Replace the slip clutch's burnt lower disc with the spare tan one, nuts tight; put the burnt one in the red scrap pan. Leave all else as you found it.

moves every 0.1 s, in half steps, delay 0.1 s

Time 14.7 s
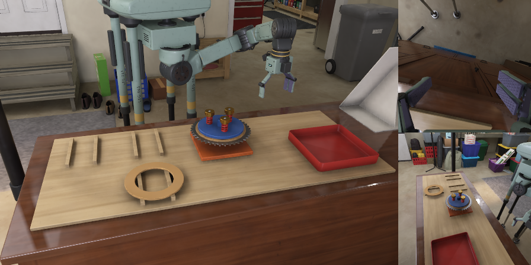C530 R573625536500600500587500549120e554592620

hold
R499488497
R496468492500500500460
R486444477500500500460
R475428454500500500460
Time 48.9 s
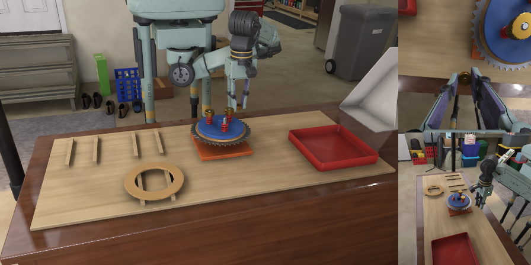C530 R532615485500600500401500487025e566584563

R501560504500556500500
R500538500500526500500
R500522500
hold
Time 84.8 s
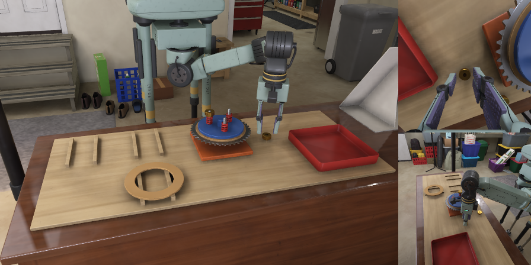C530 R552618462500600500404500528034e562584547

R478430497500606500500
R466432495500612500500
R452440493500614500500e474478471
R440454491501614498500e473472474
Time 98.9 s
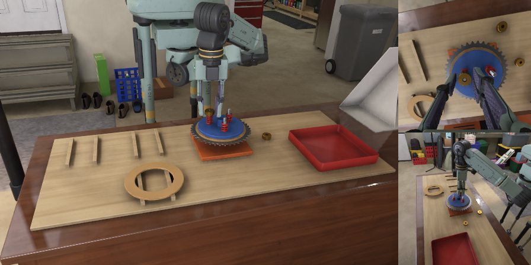C530 R508601455500600500600500497029e547580526

hold
hold
hold
hold
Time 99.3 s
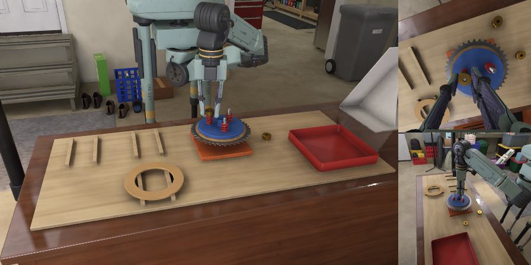C530 R508601455500600500600500495025e547580526

hold
hold
hold
R500500500500452500500
R500500500500402500500e496470518
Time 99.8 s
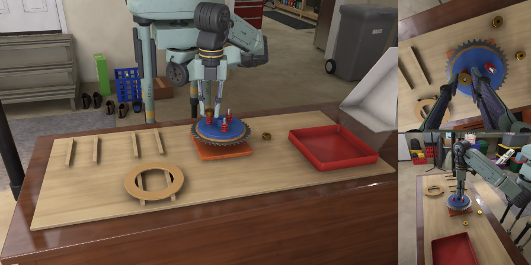C530 R508601455500600500600500496025e547580526

R500500500500376500500
R500500500500378500500
R500500500500378500500
R500500500500378500500
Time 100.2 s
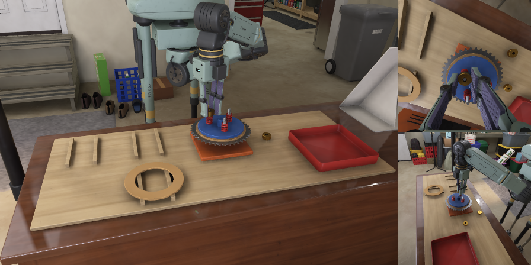C530 R508601455500600500573500568025e546574529

R500500500500374500500e495486509
R500500500500378500500e501502498
R500500500500378500500e500502500
R500500500500378500500e500500500
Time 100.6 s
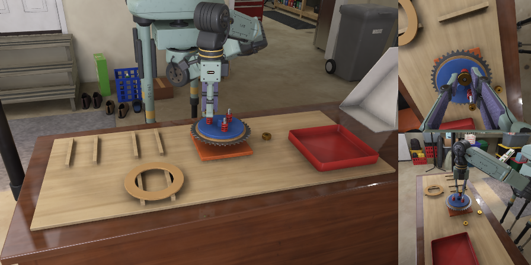C530 R508601455500600500492500600025e545570531

R500500500500376500500e499496504
R500500500500376500500e502502501
R500500500499376502500e502500501
R500500500500378500500e503504499
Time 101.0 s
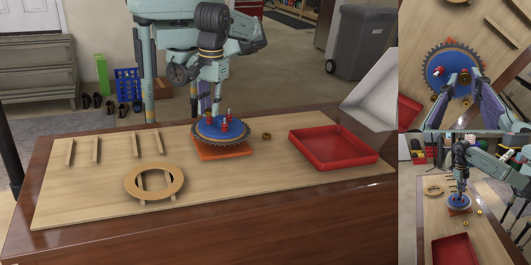C530 R508601455500600500417500555025e545570531

R500500500500378500500e499496504
R500500500500378500500e499498502
R500500500500378500500e502502501
R498500499500374500500e502502501
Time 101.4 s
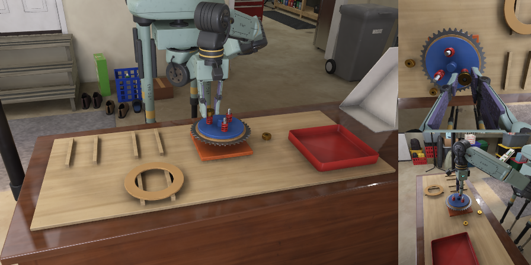C530 R508601455500600500404500471025e545570532

R498500499500376500500e501504498
R500500500500376500500e499498502
R500500500500378500500e501502498
R500500500500376500500e499496504
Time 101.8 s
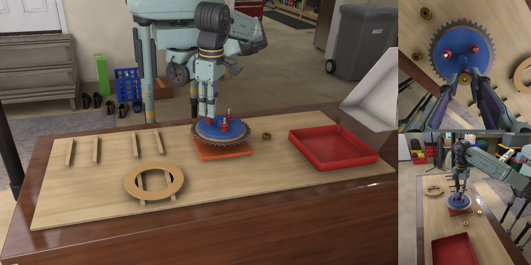C530 R508601455500600500464500407025e545570531

R500500500500378500500e500500500
R500500500500384500510
R500500500500428500509e497492503
hold
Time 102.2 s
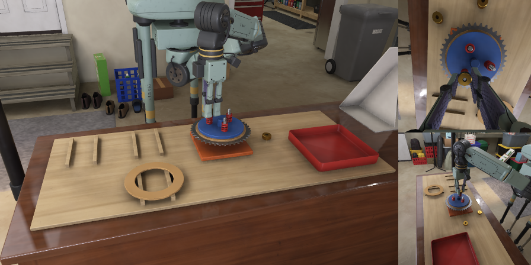C530 R508601455500600500548500412026e545569532

R500500500500496500500
R500500500500508500500
R500500500500550500500
R500500500500596500500
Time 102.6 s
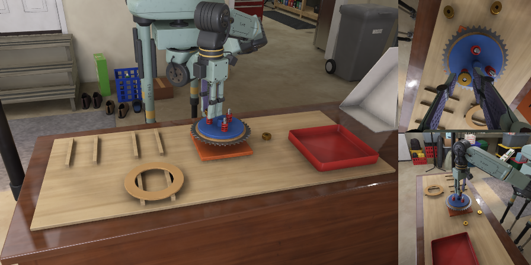C530 R508601455500600500558500418034e545569532

R501500498500618500500
R500500500500624500500
R500500500500626500500
R500502500500624500500
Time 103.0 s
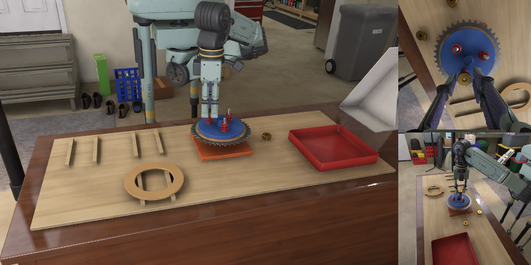C530 R508601455500600500484500401034e547575529

R500502500500626500500e502518488
R500500500498624499500
R500498500498622499500e499496502
R500500500501622498500
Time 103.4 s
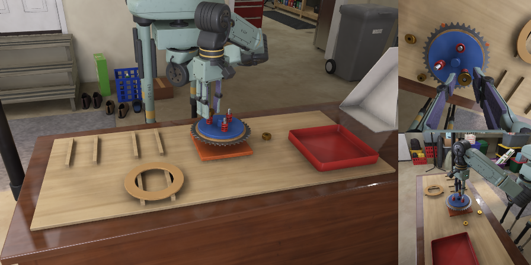C530 R508601455499600500412499452034e547579526

R500500500501622498500e498498499
R500502500500622500500e501498503
R500500500500622500500e501494504
R500500500500624500500e499496502
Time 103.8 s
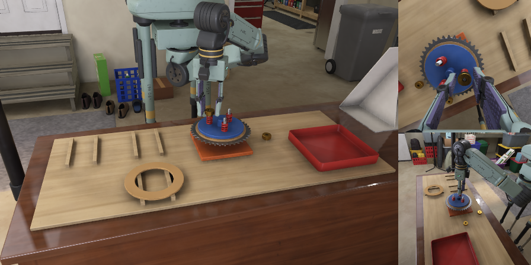C530 R508601455500600500407500537034e547579526

R500500500500622500500
R500500500500624500500e500500500
R500500500500624500500
R500498500500622500500e499494504
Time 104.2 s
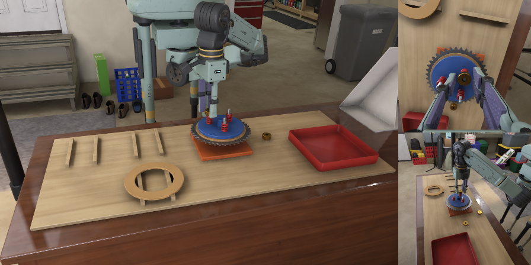C530 R508601455500600500482500598034e547579526

R500502500500626500500
R500500500500622500500e499492504
R500500500500622500500
R500498500500624500500e499496502
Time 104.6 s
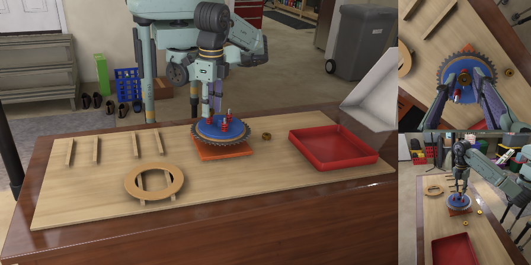C530 R508601455500600500558500582034e547579526

R500502500500624500500e500498500
R500500500500616500482
R500500500500572500500
hold
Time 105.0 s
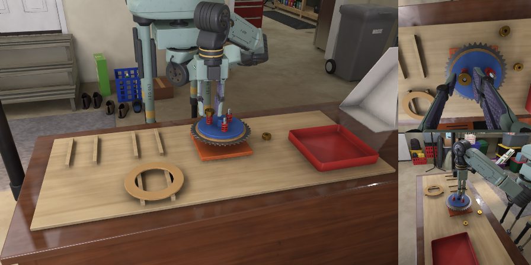C530 R508601455500600500600500508033e547579526

hold
R500500500500500500500
hold
hold
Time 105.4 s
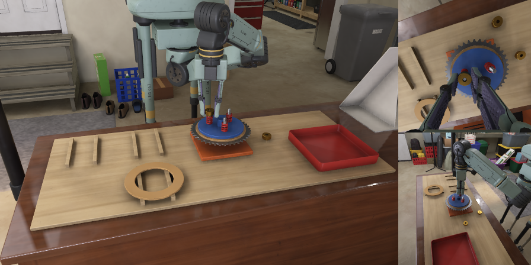C530 R508601455500600500600500495025e547580525

hold
hold
hold
R500500500500450500500
R500500500500400500500
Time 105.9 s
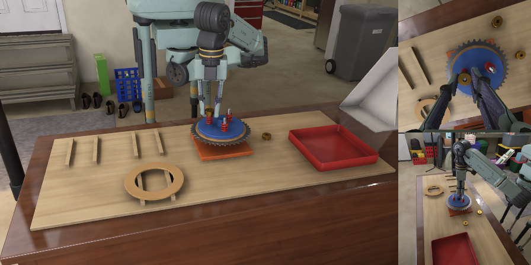C530 R508601455500600500600500495025e547580525

R500500500500378500500
R500500500500376500500
R500500500500376500500e491462522
R500500500500376500500
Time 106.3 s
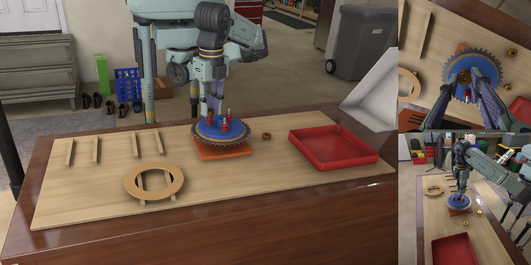C530 R508601455500600500566500575025e546573530

R500500500500374500500e494480513
R500500500500376500500e496490505
R500500500500376500500e501502498
R500500500500376500500
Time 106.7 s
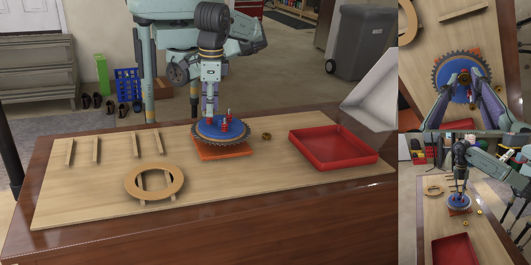C530 R508601455500600500492500600025e545570531

R500500500500376500500e500500500
R500500500500376500500e501502498
R500500500499376502500e503504499
R500500500500374500500e503504499
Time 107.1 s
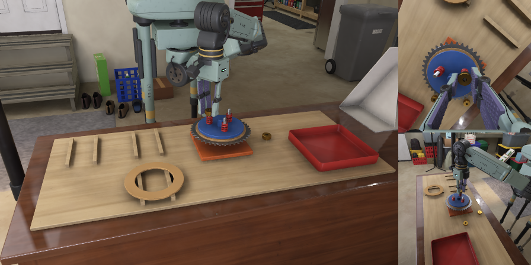C530 R508601455500600500418500557025e545570531

R498500499500376500500e500500500
R498500499500376500500e503504499
R500500500500378500500
R500500500500376500500e499500502
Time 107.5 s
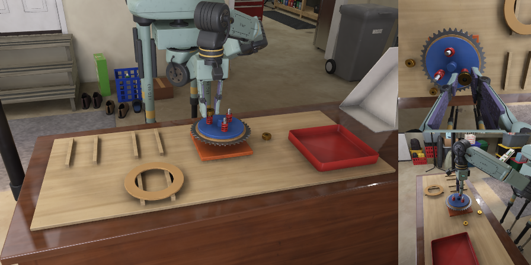C530 R508601455500600500408500460025e545569532

R500500500500376500500e500502500
R500500500500378500500e503506499
R500500500500376500500e503502499
R500500500500376500500e500500500
